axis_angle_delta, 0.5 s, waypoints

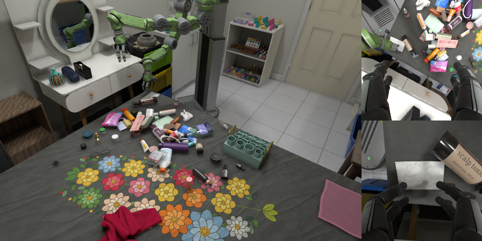R 479 29 83, 0 0 -100, 78 62 0, 60, tips 18 -38 147, 18 38 147, -18 38 147, -18 -37 147. L 677 197 482, -15 9 -98, 50 86 0, 126, tips 18 74 147, 18 -74 147, -18 -74 147, -18 74 147. Base. Camera 938 1809 1163, -32 -72 -62, -93 38 3

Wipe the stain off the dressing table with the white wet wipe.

right position: -0.3 0.2 -6.8; rotation: -0.05 0.15 0.99 1.4; gripper: 6.0; thumb: 0.0 0.0 0.0; index: 0.0 0.0 0.0; middle: 0.0 0.0 0.0; ring: 0.0 -0.1 0.0
left position: 0.0 0.0 0.0
base: 0.0 0.0 0.0
